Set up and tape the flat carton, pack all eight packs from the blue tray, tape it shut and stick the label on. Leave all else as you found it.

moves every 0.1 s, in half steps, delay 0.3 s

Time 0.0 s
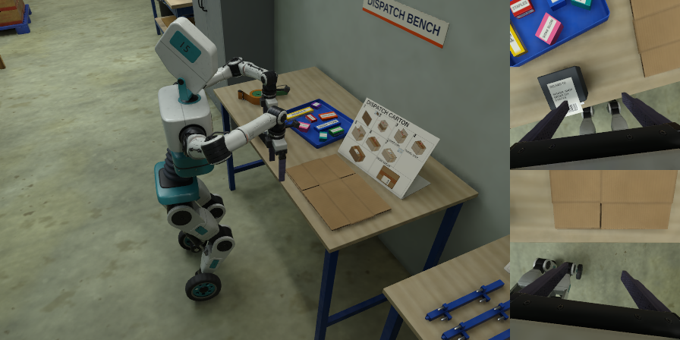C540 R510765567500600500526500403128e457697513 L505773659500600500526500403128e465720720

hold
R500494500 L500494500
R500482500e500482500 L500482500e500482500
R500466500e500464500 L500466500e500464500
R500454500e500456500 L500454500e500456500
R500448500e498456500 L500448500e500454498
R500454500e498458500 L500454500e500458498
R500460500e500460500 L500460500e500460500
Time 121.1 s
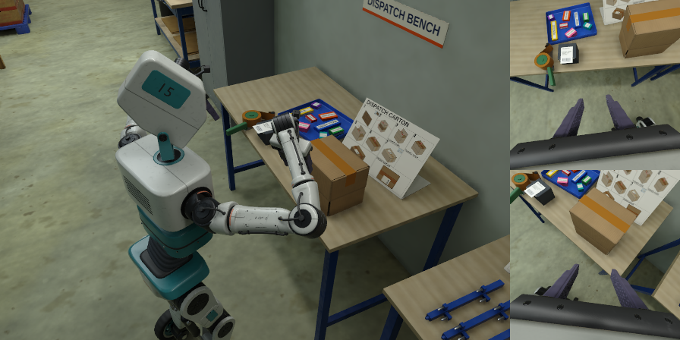C540 R531722518523591535583500445077e527695428 L450722610538591519545500411054e364705620

B558497457
B552498461
B544499467
B536499474
B526500481
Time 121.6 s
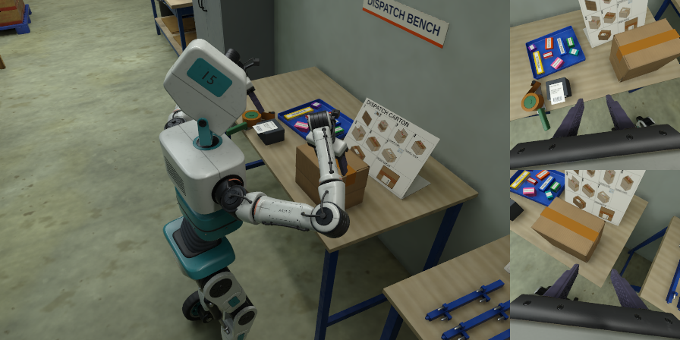C540 R562723516529591531572500431077e541696429 L498723622540591512528500404054e416705647

B515500488
R496498501 L494498501
hold
hold
hold
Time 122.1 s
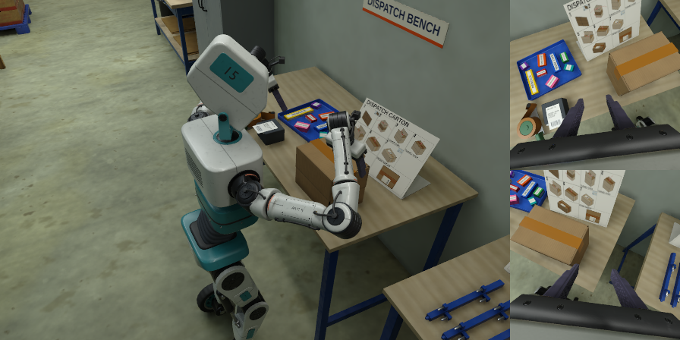C540 R575723514531591528567500425077e548696428 L520723624541591509520500402054e444705657

hold
hold
hold
R517546520519498491480 L531546493497502478486
R537592541537494480461 L561592488493504459473
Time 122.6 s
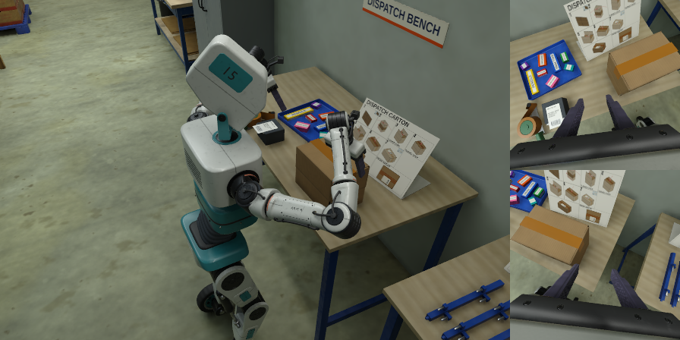C540 R574722514531591528567500426077e548695428 L519722624541591509520500402054e443705657

R541606544545492477500 L569606485494506450500
R537602543545492477460 L566600483494506448460
R533596541543492477500 L560596484492506453500
R533588539541494477460 L556590485493506455471
R525572530533494481460 L546572485496506462500
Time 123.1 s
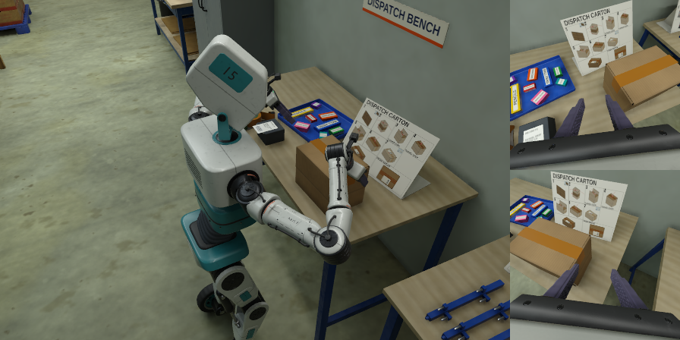C540 R582741522541575552570510430074e543708418 L531741622566575504516491402040e431716658

R515554520524494486500 L532554485498506472500
R512544514520498489500 L525542490496504476500
R513540516519498491500 L523540492497502478500
R513538516517496491500 L523540494497502480500
R508530511511498494500 L517530495498502486500
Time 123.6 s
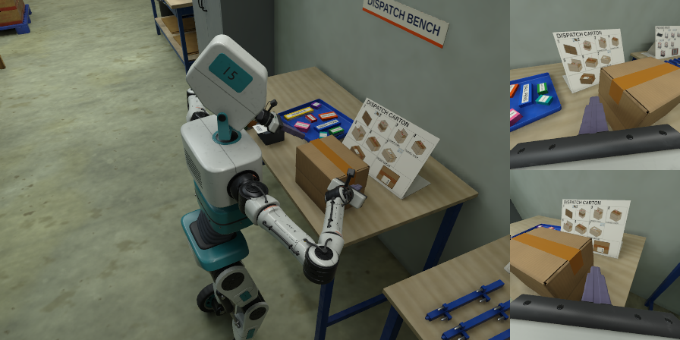C540 R589761531549548573576517438000e534718410 L544761618588548498507483402000e419726656

R501512504506498497500 L506512497
R500500500
hold
hold
R492510515501500496500 L509510482501500496500e516514499
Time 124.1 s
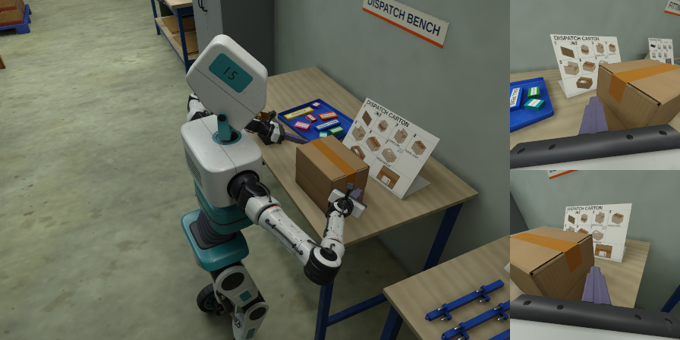C540 R591768534549537579579520442000e536722412 L548768617593537496503480402000e419734655

R481522535504500489500 L522522460506500489500
R479522544506502489500 L527522453506500489500
R482512539505502493500 L522514458503500493500
R483504531503500495500 L517504467501500496500
R484502527 L514502472
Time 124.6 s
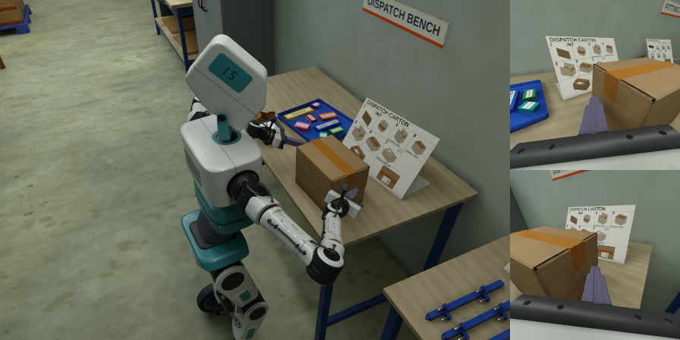C540 R588771539551533580580517442000e538725414 L551771611595532496502483402000e423738654

R491486520497500505500 L509486482497500507500
R487466520492496515500 L505468483492504515500
R485462521490496524500 L504462487485506523500
R479470524489496530500 L500470490482508527500
R478478528487494534500 L499478494481508531500
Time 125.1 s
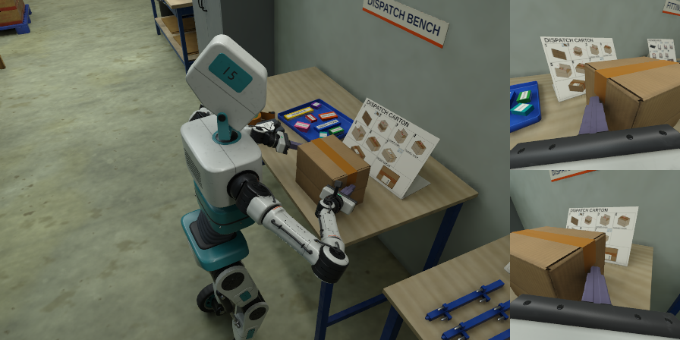C540 R587770544553534578578517439000e543730419 L554770607594534499505483402000e430746652

R480484527484494539500 L499484496477508536500
R480488527483496543500 L500488498474508541500
R478494528481496548500 L500494498472508543500
R478500528480498550500 L500500498473506545500
R480506527480498552500e537460565 L499506496473506547500
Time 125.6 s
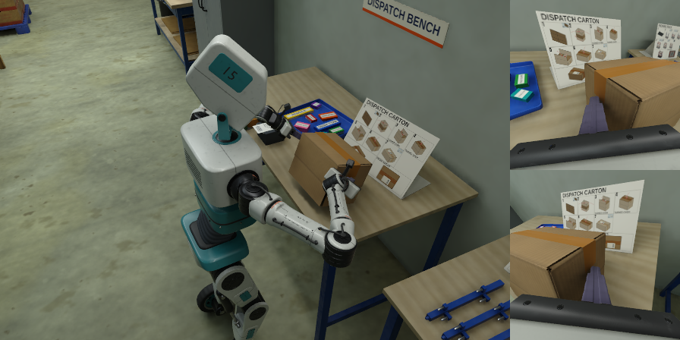C540 R585764547540560570569530434000e549719424 L554765610579560491511470405000e436732657

R480510527480498552500e536470571 L499508496471506547500e564482492
R480514527480498552500e535490578 L499514496471506547500
R478520530482500551500e531500580 L500520498471506547500
R478524530482500551500 L500526498471506549500
R480530529482500551500 L500530498471504549500
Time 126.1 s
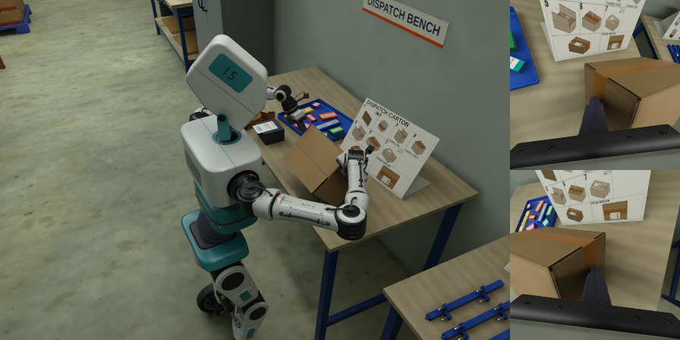C540 R582767550506585552550543425000e559710440 L552767614545585472527458413000e450725656

R482534529486500551500 L502534498473504545500
R482538527487502547500 L501540496476504540500
R484536527490502536500 L503538493481502531500
R485530523497500521500 L504532489486500516500
R493518509504500510500 L501522496493500505500
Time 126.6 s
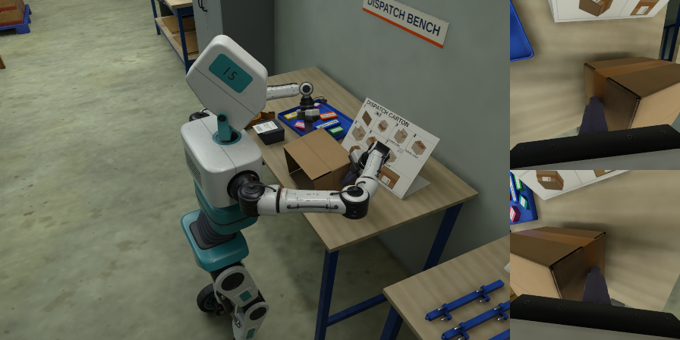C540 R579776554465588534528544414000e566713463 L551776618502587451545456422000e472725648

R504506485 L492508515
R512506472507502493500 L490504528500500490500
R513502480512502476500e497482430 L494500523508500474500
R505494493518500463500 L497496509516500461500e410498557
R504494497519500456500 L499494504519498454500e397502553
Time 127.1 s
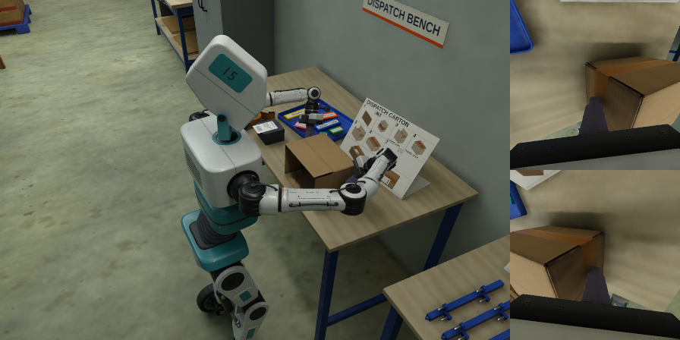C540 R579783553454584530522543413000e566719473 L549783622491584446550457425000e483727640

R506494499524500448500 L501494504522498448500
R506494499527500441500 L503494504525500441500
R502492500527500441500 L502492502525502439500
R500492502525500443500 L504492499523502442500
R501498504524498448500 L504498499522500446500
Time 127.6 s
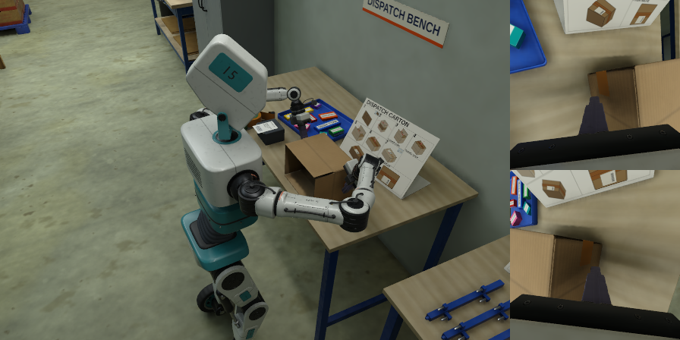C540 R581782551491588546540546421000e563714451 L549782624528588462532454417000e458729653

R501502504521498452500 L504500497520500450500
R501502506521498454500 L506500497519500454500
R501502506521500454500e475578472 L506502497519500454500
R503500504519500456500e470590474 L503504495517500457500
R505500503518500459500 L501502496516502461500
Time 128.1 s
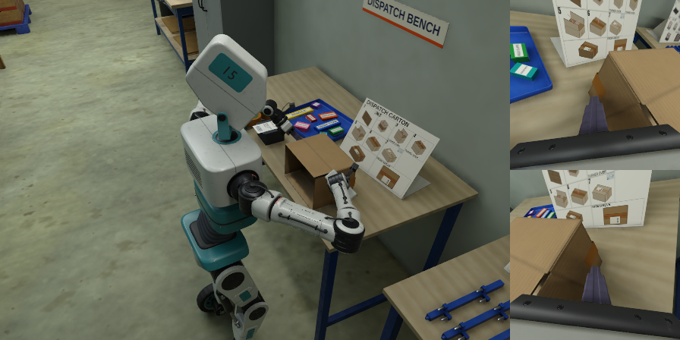C540 R581781551531569565562537431000e556718435 L550781624570569480509464407000e432731657

R503498504516500461500e472566488 L503498495516502463500
R497500509515502465500 L505500491515500467500
R494500513515502469500 L506500485513500470500
R491498522511500478500 L507500483509500478500
R488498526 L511500478
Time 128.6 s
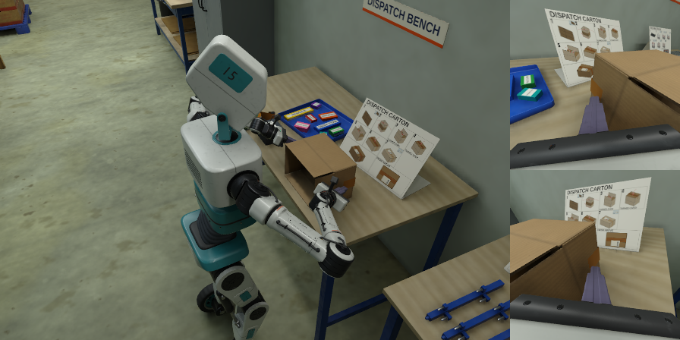C540 R581782553552541574574522436000e549737429 L550782623590541488497478402000e420737654

R493482521497500505500 L511482480499498504500
R491464518495498517500 L507464479492502515500
R488460516490494528500 L505462481486504525500
R486470514488494536500 L503472481483504533500
R486478514486494541500 L503480481480506540500
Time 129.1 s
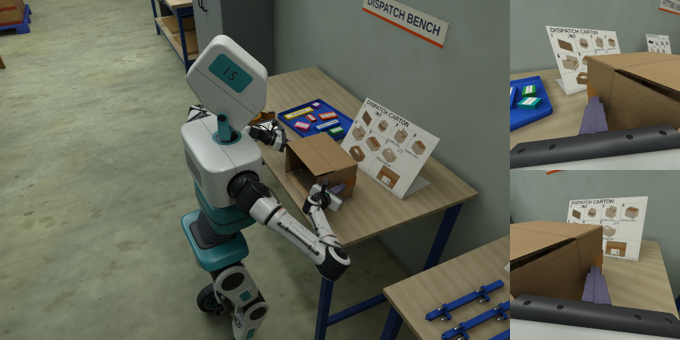C540 R581780556558534574573517434000e548746432 L552779620594534492498483402000e418747650

R486484514483494545500 L501486482477506544500
R486488514482494550500e530440534 L501490480475506546500
R486494512482494551500e526448536 L501496480475506548500
R486498512482494551500e525462541 L501502478475506548500
R488502512482496553500 L501506478474506551500
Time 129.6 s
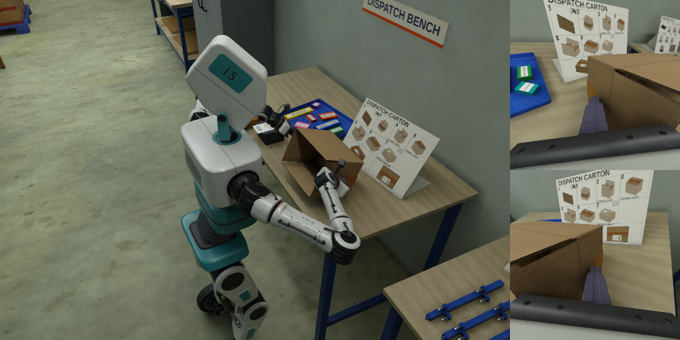C540 R580774556541563566564532430000e555731436 L552774621576563485508468406000e428732656

R486504514482496553500 L501508480474504551500
R488508514484496551500 L501512480473504549500
R486514514484496551500 L501518480473504549500
R486518514482498553500 L501522480473504549500
R488522514484498553500 L503526479473504549500
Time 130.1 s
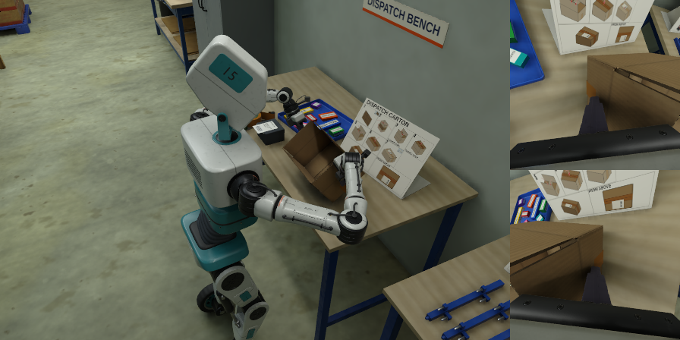C540 R579776556503587550545543422000e561722447 L551776620539586469527456414000e449729656

R488528516485498549500 L503530479475504545500e595494448
R488528516488498542500 L503530481478502538500e587492446
R486524516496500527500 L503526483485502523500e558506456
R490520512502500512500 L502520488491502507500e527512478
R498512490 L495508505494502501500e505500495
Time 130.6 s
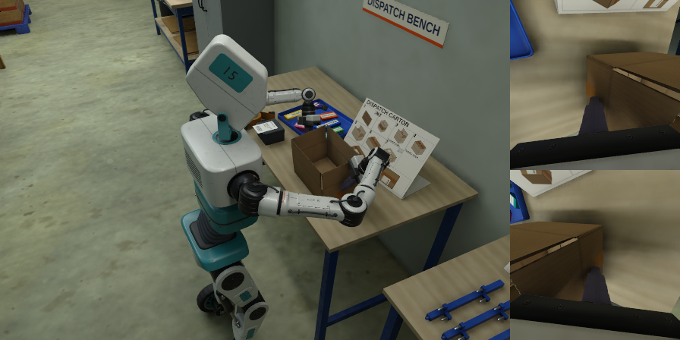C540 R579784555461587532525543413000e565725467 L550784619498586450547456423000e475729645

R508510472 L488506524e494502503
R510506476500500502500 L490504524e491504506
R505496491 L496496511e494498503
Le498498500
hold
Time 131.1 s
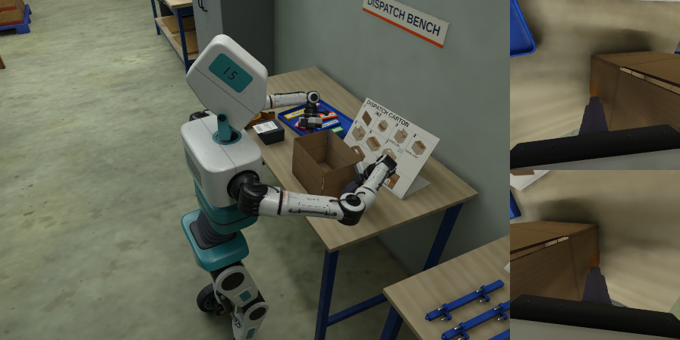C540 R580788551454583531521544413000e565729471 L549789623491583445551456426000e482730640

R497492496 L494492503
R488460474 L471462509
R480428451501498496500 L450428516502500498500
R481412442501496484500e494452422 L445412513511502490500e421462553
R485408444500492472500e490442427 L449408508522506482500
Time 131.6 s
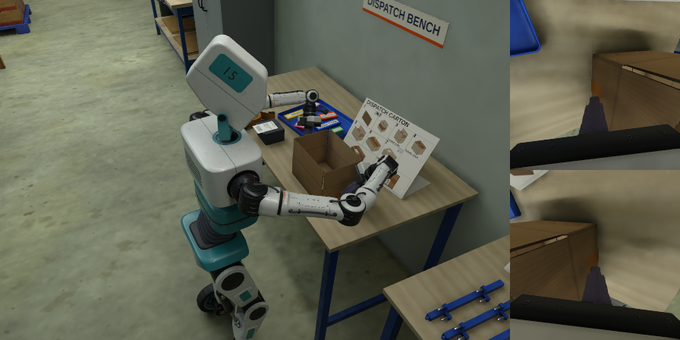C540 R579787550453583531521544413000e565728470 L547787624491583445550456425000e481729641

R492404447500488462500 L454404503530508475500
R497400446499484454500 L460400500536510470500
R500398447498484450500 L461398498540510469500
R500398449498484450500 L463398498540510469500
R500396449498484450500 L464396500538510470500
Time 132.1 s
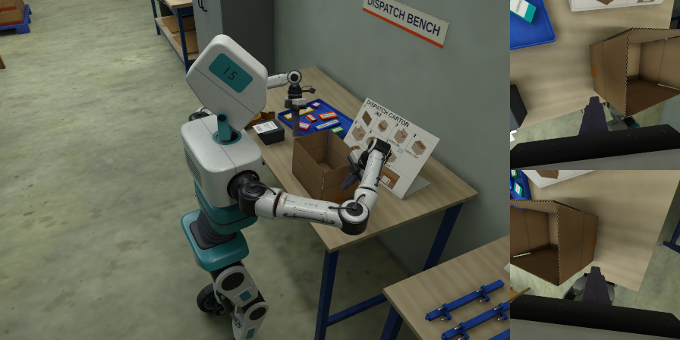C540 R575762535474592529537537415000e563716450 L533762626504593462540464416000e460720653

R500394449498484450500e471454456 L464394500538510470500
R498394452500484451500 L463394498539510467500
R499404456499486456500 L465404497536510472500e467458497
R500446474498492474500 L480444499520506485500
R501484494 L496484501
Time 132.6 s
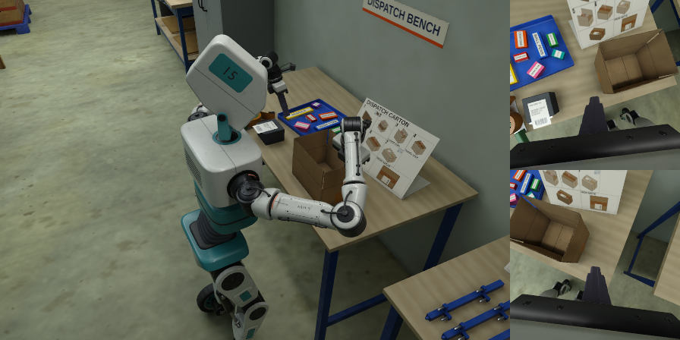C540 R575732521518595527562511422000e556703436 L523733626532595498525490404000e445708657

hold
R500502502
B499500500
B492500500
B481500500
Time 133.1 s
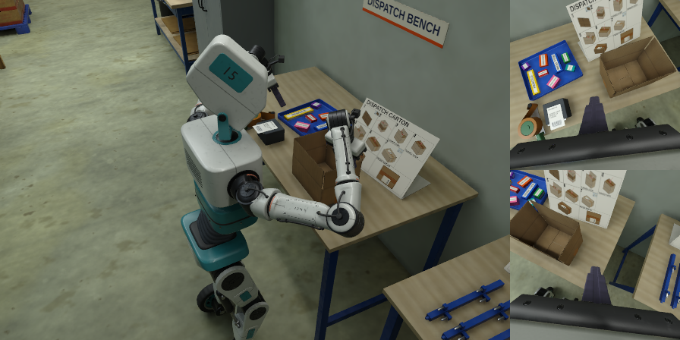C540 R575722516532591528567500426000e552699432 L520722626542590509521500402000e440703657

B469500500
B458500500
B450500500
B443500500
B439500500
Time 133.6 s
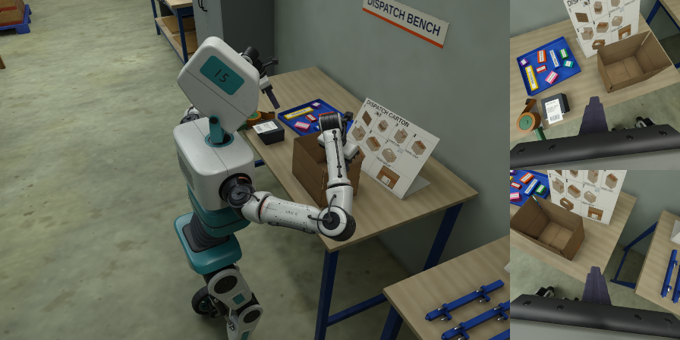C540 R566723512531591528567500426000e545699429 L511723621541591508521500402000e434703653

B437500500
B438500500
B442500500
B448500500
B455500500
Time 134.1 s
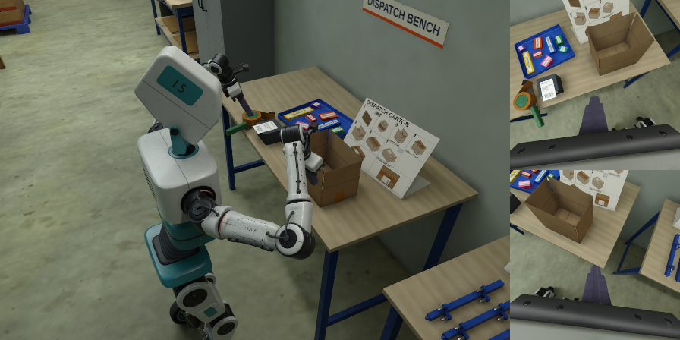C540 R537722496531591528567500426000e517699414 L481722606541591508521500402000e405703639

B464500500
B476500500
B489500500
B499500504
B506500513
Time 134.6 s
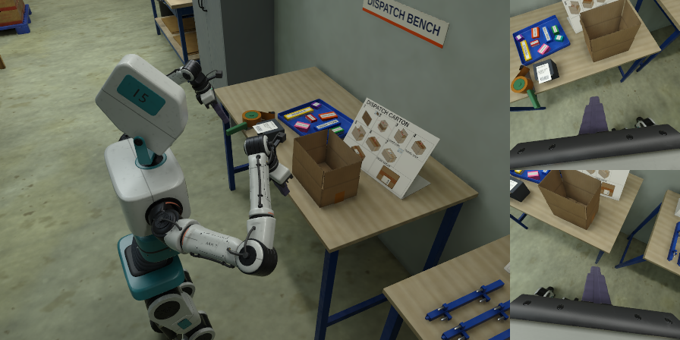C540 R514722485532591528567500425000e492699402 L458722595542590509521500402000e381703626

B511500525
R500500502 L498500502 B516500536
B520501547
L500502502 B524502556
R501500504 B527502564
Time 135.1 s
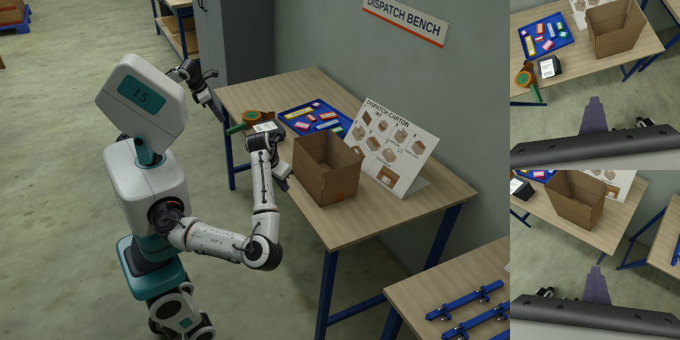C540 R516722492530591530571500429000e496699406 L454722599541591511526500403000e375703626

R499500504 B530502570
B531502573
L498500502 B532502575
B532502574
B531502572
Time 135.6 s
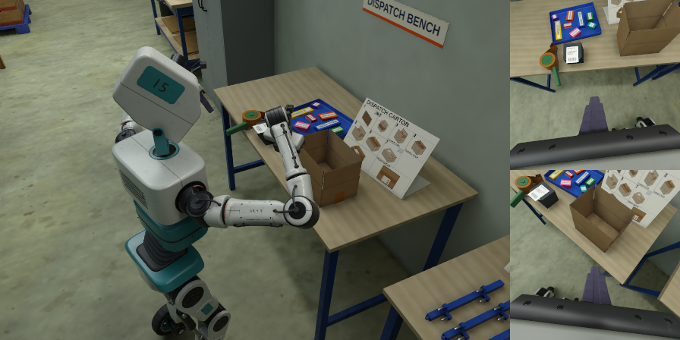C540 R524722531522591536585500448000e523699440 L439722620537591520548500412000e356703627

B529502568
B526502561
L500500498 B522501553
L502500498 B518501543
B514500532
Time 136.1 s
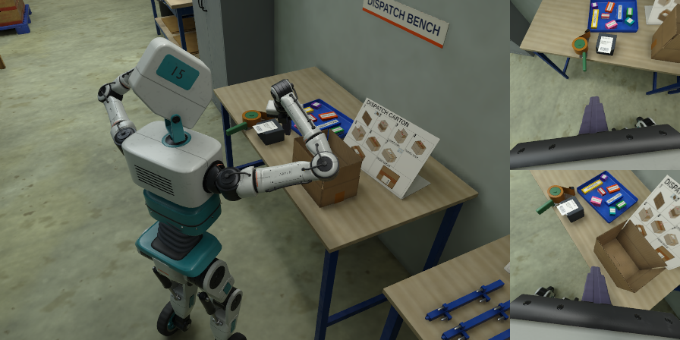C540 R521723577511591540596500473000e546699489 L415722639530591529570500429000e333703623

R502500498 B509500521
hold
R501498496 L502498498 B503500497
B506500487
B511500478
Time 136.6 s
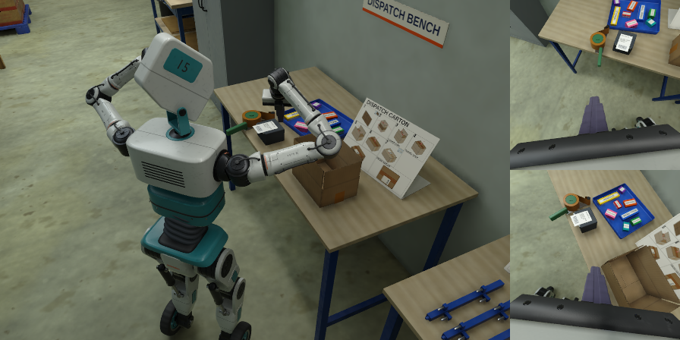C540 R516723598506591541599500486000e552699518 L402723645526591533579499439000e322703618

R502502502 L503502504 B515500469
B520499461
L502500500 B524499453
B527499446
R502502502 B530498439
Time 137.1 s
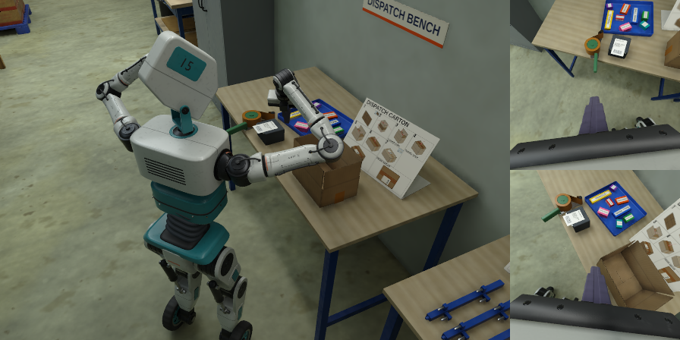C540 R524722594509591541598500478000e554699513 L414722651529591531574500433000e330703628

L502500500 B533498433
B535498428
R502500498 B537497425
R500500498 B538497423
B538497421
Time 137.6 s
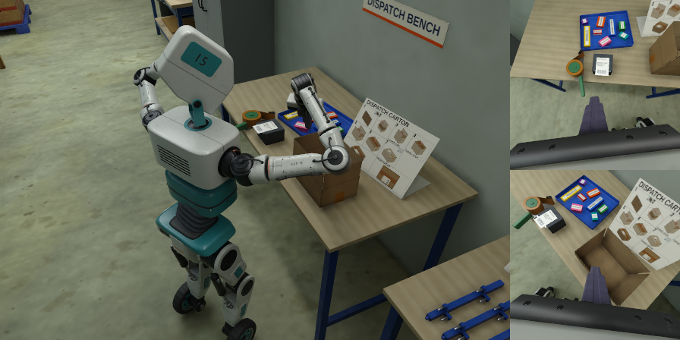C540 R546722581518591538590500456000e556699497 L453722662535591523556500417000e363703657

B538497421
B538497422
B537497424
B536498427
B534498431
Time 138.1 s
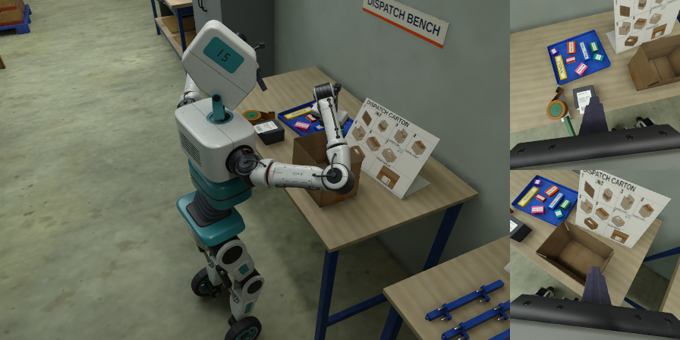C540 R569722558529591531573500432000e554699474 L505722663540591512529500404000e418703685

B531498436
B528498442
B525499449
B521500457
R500500502 B517500466
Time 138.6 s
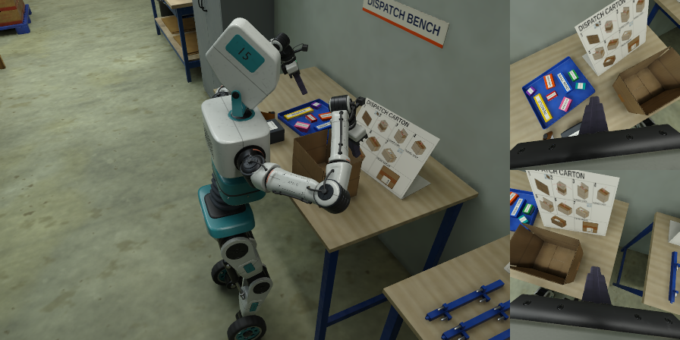C540 R584722532536591522552500415000e546699455 L549723651542591501503500400000e473703695

B512499474
L498500500 B508499483
R498500502 L496500503 B504500493
hold
L498500502
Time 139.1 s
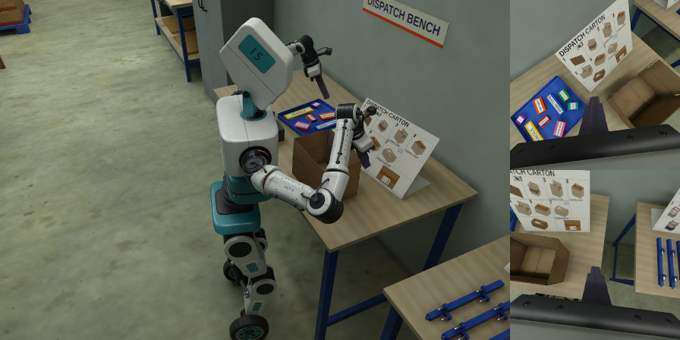C540 R588723518539591517540500408000e540699446 L571723639542591495489500401000e504703694

hold
hold
hold
R500498500
hold
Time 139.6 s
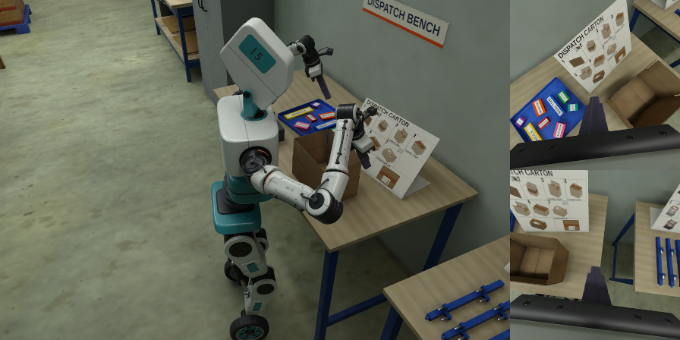C540 R588723518539591517539500408000e540699445 L571722639542591495488500401000e506703694

hold
L512534539499490506510
L522568575498480514519
L527580591497476517500
L526578589496476515528
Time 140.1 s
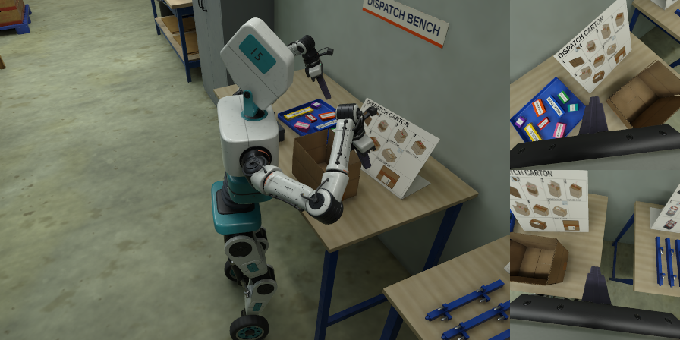C540 R588722517539591517539500408000e540699445 L571723640542591495489500401000e506703694

L524576587496478515500
L524578587499478516515
L526578589499476516500
L528578587498476514509
L526576587498476514500e513510494
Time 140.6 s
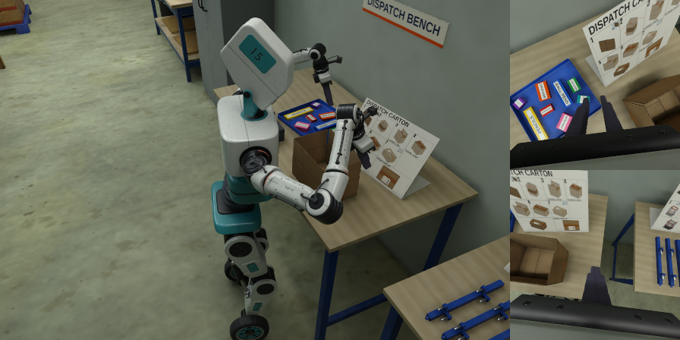C540 R588722517539591517539500408000e540699445 L578745665527596499511496401037e500711697

L526576587498476514509
L528574587498476514500
L528576585500478514510
L527572579500478514500
L524566575500480512500
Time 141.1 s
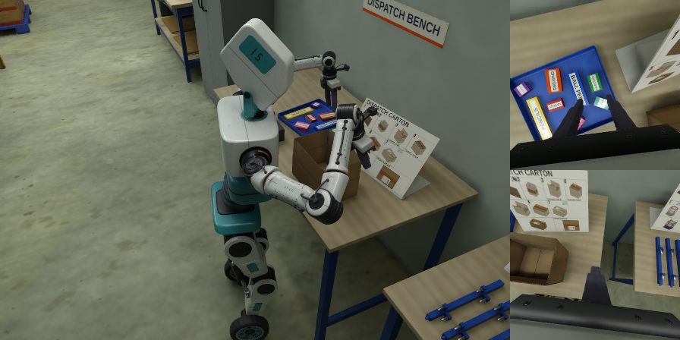C540 R588722517539591517539500408000e540699446 L585767689511599500534496406056e504716696

L518546552499486508500
hold
L504500501
hold
hold
